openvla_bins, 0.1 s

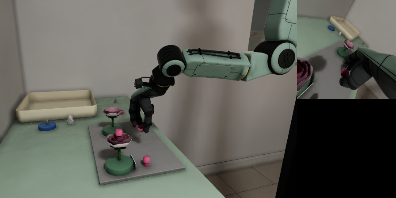R -23 89 767, -2 96 26, -52 -24 82, 37, tips 20 28 149, 31 83 150, 8 84 150, -14 49 78. Camera 387, 2 -96 -26

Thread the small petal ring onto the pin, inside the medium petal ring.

116 117 138 128 141 130 78 128 128 128 128 128 128 128 128 128 128 128 128
